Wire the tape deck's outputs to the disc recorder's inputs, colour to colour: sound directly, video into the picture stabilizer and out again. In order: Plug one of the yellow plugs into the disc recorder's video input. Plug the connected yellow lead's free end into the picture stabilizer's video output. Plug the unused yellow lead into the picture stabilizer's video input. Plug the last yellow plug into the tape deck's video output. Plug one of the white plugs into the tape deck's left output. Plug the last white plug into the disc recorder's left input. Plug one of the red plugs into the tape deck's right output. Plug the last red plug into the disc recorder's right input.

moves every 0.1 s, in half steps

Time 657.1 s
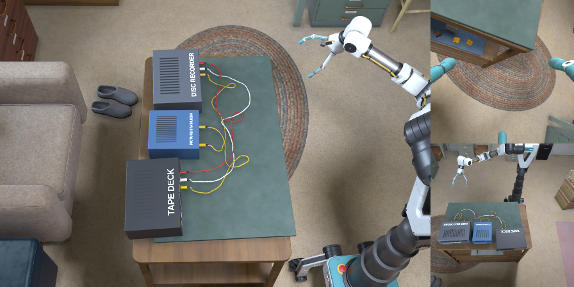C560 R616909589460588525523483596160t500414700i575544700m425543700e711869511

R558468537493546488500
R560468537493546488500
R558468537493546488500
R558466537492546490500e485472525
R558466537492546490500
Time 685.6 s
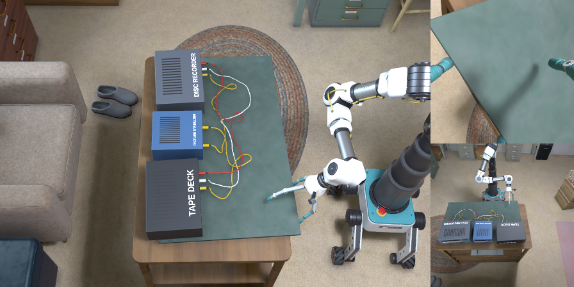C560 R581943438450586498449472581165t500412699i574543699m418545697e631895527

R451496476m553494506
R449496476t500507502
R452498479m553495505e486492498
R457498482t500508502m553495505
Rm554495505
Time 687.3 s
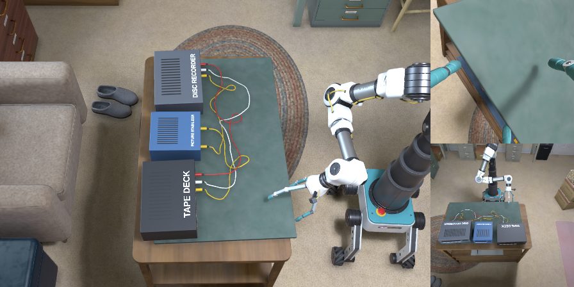C560 R583944438447585497453473584146t500422701i574543699m442545702e633896529

Rt500492498m531501500
Rm523500500
Rm517500500
Rm512499500
Rm508499500
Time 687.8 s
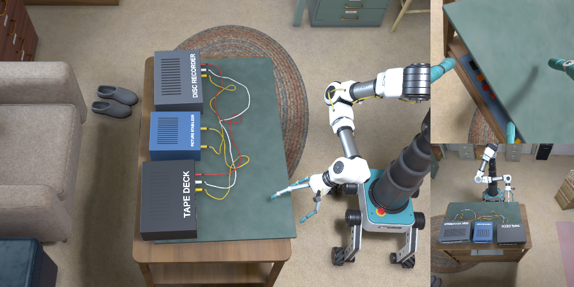C560 R585944438446584495451473583149t500414699i574543699m448547703e635896531

R505492497m504499500
R516496500m501500500
R530500504m497500499
R542502507m487496499
R545494508m480496498e512502508
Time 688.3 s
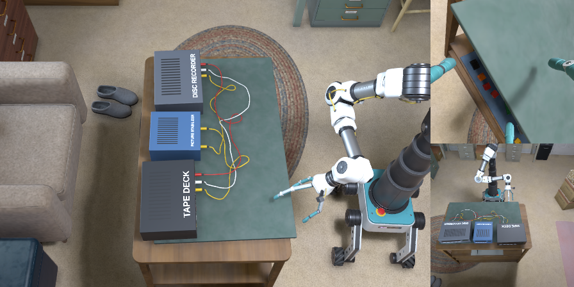C560 R588944439445584495451473583150t500414699i574543699m443545702e636896531

R537472508m483498498
R525442509e519512493
R512412516499504502500m496501499e523518485
R499390525501510504500e521524475
R481382540500516508500e535532464
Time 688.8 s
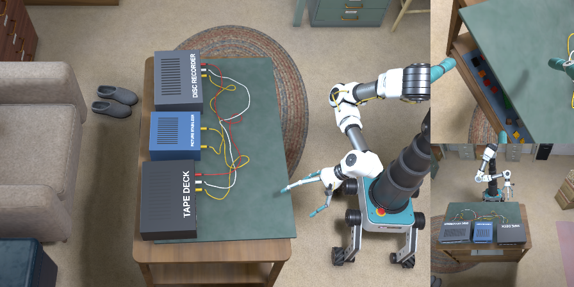C560 R593932441445583496452472583159t500414699i574543699m426543700e640898530

R464384550501522511500e552544448
R456394556501526513500e577560422
R456406554501526513500e603570387
R465428546501522511500e599562380
R476448535502518509500e576542396
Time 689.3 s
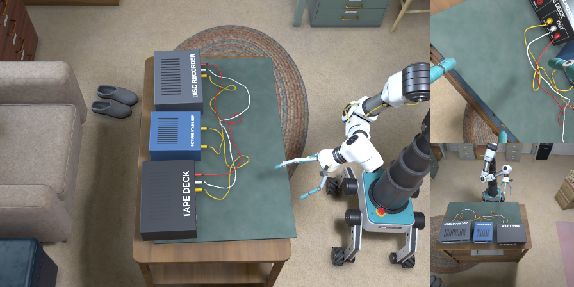C560 R584911452439579504467470590159t500414699i574543699m426543700e656910514

R486470521e542522437
hold
R499494504
hold
hold
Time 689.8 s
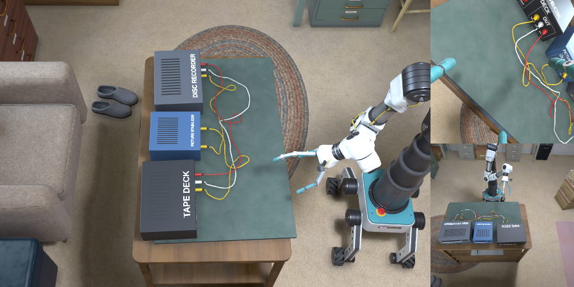C560 R582907455437578508472469591159t500414699i574543699m426543700e661913506

hold
hold
hold
hold
hold
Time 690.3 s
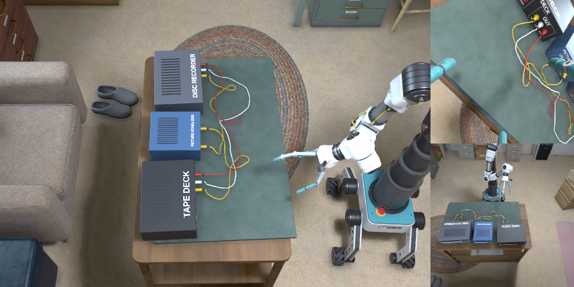C560 R582907455437577508473469591159t500414699i574543699m426543700e661913506

hold
hold
hold
hold
hold
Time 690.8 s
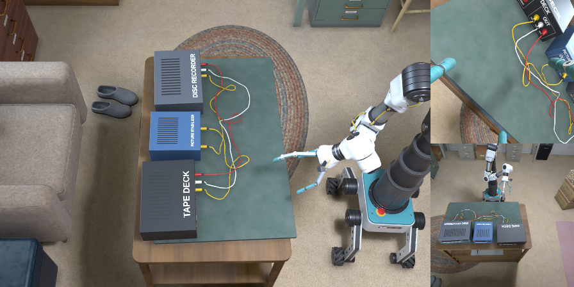C560 R582907455437577508473469591159t500414699i574543699m426543700e661913506

done
